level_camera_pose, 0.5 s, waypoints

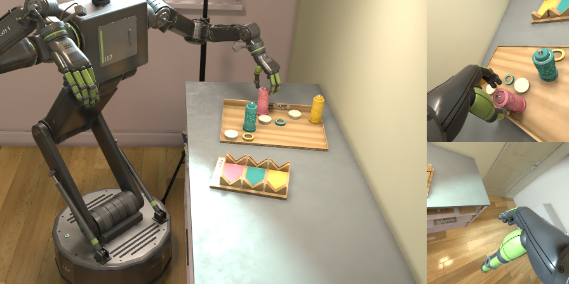R -308 668 1200, 0 100 0, 75 0 -66, 96, tips 15 -12 123, 21 106 124, 4 106 125, -13 107 122, -28 104 102. L 252 958 1808, 2 100 -1, -75 2 66, 53, tips 15 -13 124, 24 -80 125, 6 -80 126, -10 -41 63, -22 -40 57. Base. Camera 1081, 3 56 83, 100 -5 0
R423667550500600500575500434096t500500500i500500500m500500500r500500500l500500500 L563740702502600499425502566053t500500500i500500500m500500500r500500500l500500500 B500500500

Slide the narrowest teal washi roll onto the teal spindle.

L564735701502600499426502567052t500499500i500500501r500501502l501501502
